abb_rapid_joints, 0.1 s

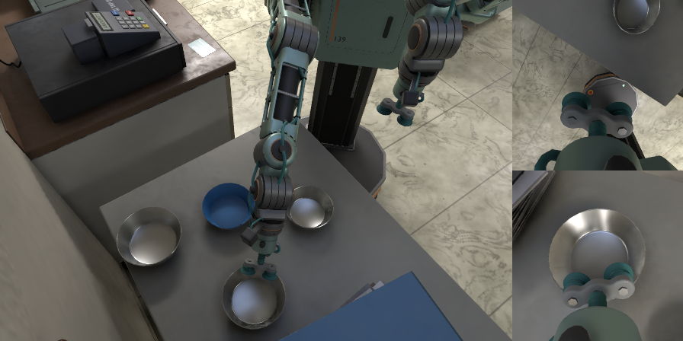R joints 108 -14 -17 45 -10 -23 -156, 846 -164 59, 64 -3 -77, -4 -100 0, 40. L joints 142 7 59 84 69 -53 138, 524 63 261, 2 -6 -100, -44 -89 5, 40. Torso joints 593. Camera 1116 -110 854, -55 -12 -83, -20 98 -1
T_ROB_R: MoveAbsJ [108.1,-13.5,-16.7,45.2,-10.0,-23.4,-155.6], vmax, fine, tool0;
T_ROB_R: g_MoveTo 40.0;
T_ROB_L: MoveAbsJ [141.6,7.4,58.8,84.2,68.9,-52.8,137.8], vmax, fine, tool0;
T_ROB_L: g_MoveTo 40.0;
Set_torso [592.7];

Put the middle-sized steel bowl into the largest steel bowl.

T_ROB_R: MoveAbsJ [101.8,-11.8,-17.2,35.4,-9.1,-26.3,-155.5], vmax, fine, tool0;
